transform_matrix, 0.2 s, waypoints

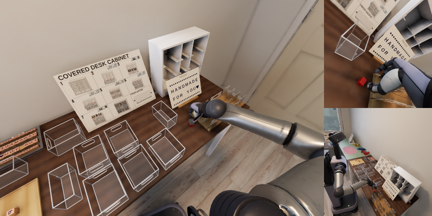R 452 -311 76, 3 -1 -100, 100 -9 3, 20, tips 13 17 104, 13 62 105, 6 37 62, -8 34 55. Base. Head -20 49. Camera 123 -29 611, 62 -22 -76, -34 -94 0
matrix: 0.087 0.996 0.033 0.452 0.996 -0.087 -0.009 -0.311 -0.006 0.034 -0.999 0.076; gripper: 0.020; thumb: 0.013 0.017 0.104; index: 0.013 0.062 0.105; middle: 0.006 0.037 0.062; ring: -0.008 0.034 0.055
base: 0.000 0.000 0.000
head: -0.349 0.856

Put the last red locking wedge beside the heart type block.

matrix: 0.086 0.996 0.035 0.452 0.996 -0.085 -0.008 -0.311 -0.005 0.036 -0.999 0.051; index: 0.013 0.062 0.106
head: -0.346 0.855
